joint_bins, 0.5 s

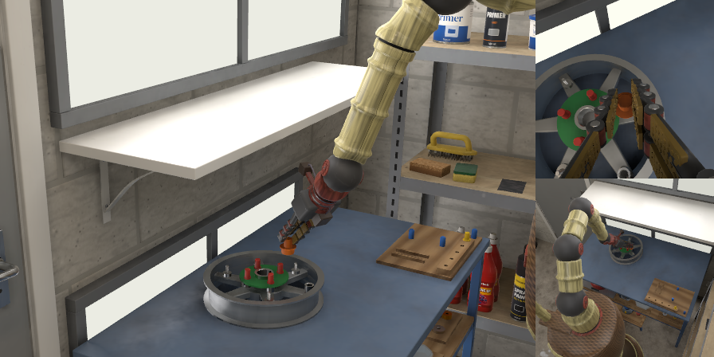R joints -13 42 36 83 -111 32 -27, 727 23 148, 55 -38 -74, -57 -82 0, 18. Torso joints 410. Base. Camera 172 1495 819, 36 -87 -32, -92 -39 2

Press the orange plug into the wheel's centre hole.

112 155 109 108 162 130 102 20 128 128 128 128
